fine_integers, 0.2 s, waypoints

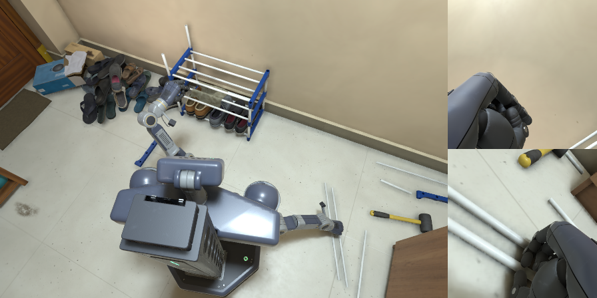R 193 -658 -1, 1 0 -100, 10 -99 1, 0, tips 18 34 107, 20 52 100, 7 43 69, -10 41 61, -21 40 55. L 558 169 681, 74 -40 -54, -48 26 -84, 0, tips 21 -44 81, 17 -48 124, 6 -44 74, -10 -40 66, -23 -38 60. Base. Camera -210 -168 1586, 46 12 -88, 15 -99 -5
19253,-65794,-143,31328,1605,178,0,1776,3380,10677,2035,5183,10011,651,4338,6893,-951,4107,6121,-2145,4023,5534,55820,16898,68130,-12232,20598,-11162,0,2083,-4371,8065,1722,-4761,12442,639,-4364,7432,-996,-3983,6636,-2252,-3839,5984,0,0,0

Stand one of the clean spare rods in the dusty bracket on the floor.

19169,-65435,-765,31404,1635,59,286,1776,2980,10777,2035,5483,10111,646,4335,6879,-958,4127,6113,-2122,4023,5528,55834,16838,68134,-12225,20601,-11147,0,2079,-4381,8071,1704,-4687,12455,638,-4398,7445,-998,-3983,6626,-2251,-3857,6065,4,15,-2
